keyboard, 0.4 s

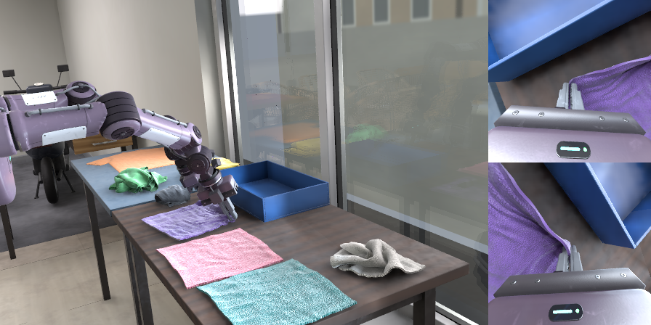R -79 518 1396, 36 91 18, 93 -33 -17, 3. L -166 518 1568, 36 91 18, -2 20 -98, 4. Base. Camera 544, -2 25 97, 100 8 0

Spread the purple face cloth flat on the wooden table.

R> d6 s1 z23 L> d1 w5 z22
